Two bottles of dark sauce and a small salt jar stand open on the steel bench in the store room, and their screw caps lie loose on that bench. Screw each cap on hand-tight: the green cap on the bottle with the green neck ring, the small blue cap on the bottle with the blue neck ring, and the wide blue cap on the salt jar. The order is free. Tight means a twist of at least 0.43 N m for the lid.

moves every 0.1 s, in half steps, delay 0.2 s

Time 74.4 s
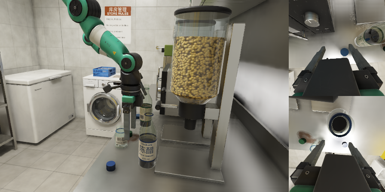C516 R491582398500600500483500401080e451477414 L504581516547588492483500402080e422496530

hold
R500502500 L491498502500500498500
R500506500499500498500 L479496503499500496500
R502514499498500491500 L455488506498500491500
R500522498495498487500 L436478510497500487500
R500532498491498477500 L425470513497500485500
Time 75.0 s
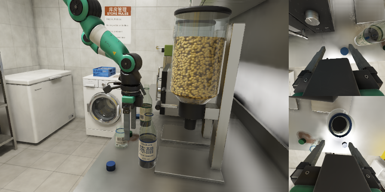C516 R491583398502600499483500401080e450478414 L500580516549586491483500401080e417496531

R499542498485496466474 L427466514497500485500
R494540501480496452500 L444470510498500489500
R485526503474494443500 L466480506499500494500
R473496508470494436500 L485488503
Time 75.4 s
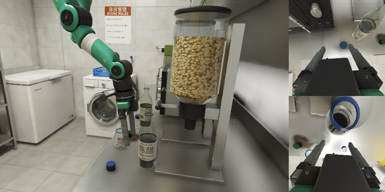C516 R491589398521597492485495401067e437488419 L487574519556582490483500401080e400493534

R460462513469494431500
R447432527468490433500
R439412541470486442500
R438414564473478455500
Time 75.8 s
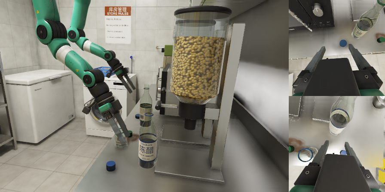C516 R484585400558578477484483403054e406496431 L485572519557581490483500401080e398492535

R437432586479470468500
R441456595484464480500
R446476592488462491500
R458490574491466496500
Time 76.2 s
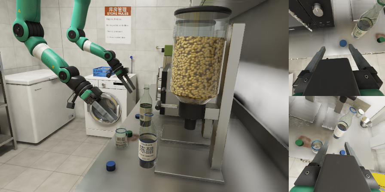C516 R473572413577561479496472404054e382493438 L485572519557581490483500401080e398492535

R471496553494476499500 L500500500
R485500531498486500500
R494500515
hold
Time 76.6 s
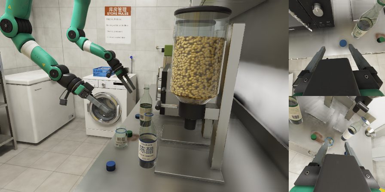C516 R466571424580559489511468406054e375490436 L485572519557581490483500401080e398492535

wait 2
B501501500
B508505500
B521511501
B534519501
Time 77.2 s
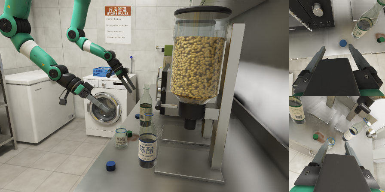C516 R466571424580559490512468406054e375490436 L485573519557581490483500401080e398492535

B543524501
B545526502
B541524502
B532518501
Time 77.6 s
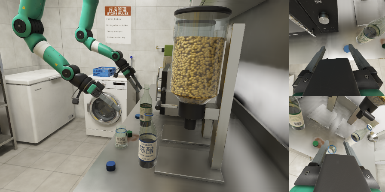C516 R483571430580559490512468406054e394490442 L502572525558581490483500401080e416492541

B518510500
hold
hold
hold
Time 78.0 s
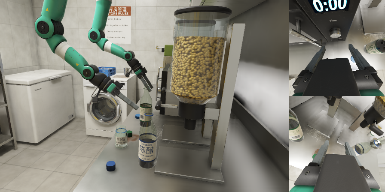C516 R496571435580559491512468406054e404490446 L515572530558581490483500401080e426492545

hold
L500500500
hold
hold
R500504500 L500504500
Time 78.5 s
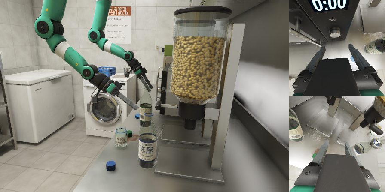C516 R495571435580559491512468406054e403490446 L514573530558581490483500401080e426492545

R500518500e500518500 L500516500e500518500
R500532500e500532500 L500532500e500534500
R500538500e498542500 L500540500e498542500
R500532500e498534500 L500532500e498534500
hold
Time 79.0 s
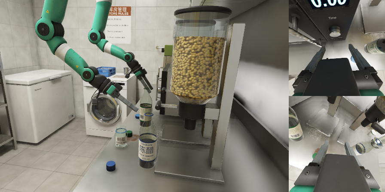C516 R495575435580559491512468406054e404495446 L514576530557581490483500401080e426497545

L500506500
hold
hold
hold
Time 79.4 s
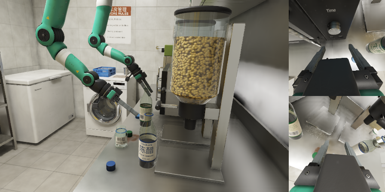C516 R495578435580559491512468406054e403497446 L514580530557581490483500401080e426499545

R493512511501496506500
R484524523501490513500
R470544542501482523500
R455558553501474533500
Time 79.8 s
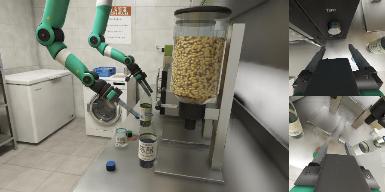C516 R494580437578562493516469406054e404497445 L514580530558581490483500401080e426499545

R446564555500472537500
R446556549498472534500
R459540536498480524500
R474524523500488516500
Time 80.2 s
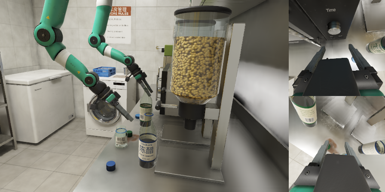C516 R485590446564576504537474411054e404498440 L514580530558581490483500401080e426499545

R487512511500494508500
hold
hold
hold
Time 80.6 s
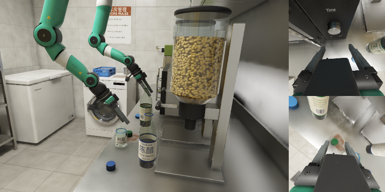C516 R482594448558581507544476413054e405498439 L514580530558581490483500401080e426499545

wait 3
R504508501501500506500
R506520501499500512500
R510534500497500524500
R510544500496500536500
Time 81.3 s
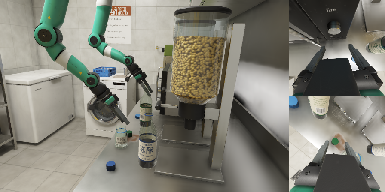C516 R482595449556583507544478413054e407499439 L514580530558581491483500401080e426499545

R512546501494500546500
R512544501494502552500
R508538500494500552500
R508534500495500548500
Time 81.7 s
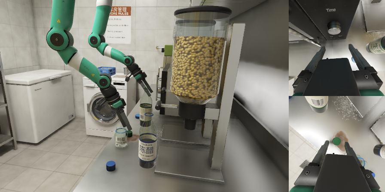C516 R484603449533594504549487414054e421502441 L514580530558581491483500401080e426499545

R504528499495500540500
R502524500495500532500
R500516500497500522500
R500510500499500514460
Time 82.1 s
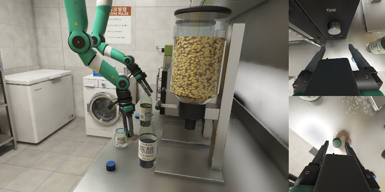C516 R485609449507600501551497414054e440503443 L514580530558581491483500401080e426499545

R500506500498500508460
R500502500499500504460
R500500500500500502460
R500500500500500500462
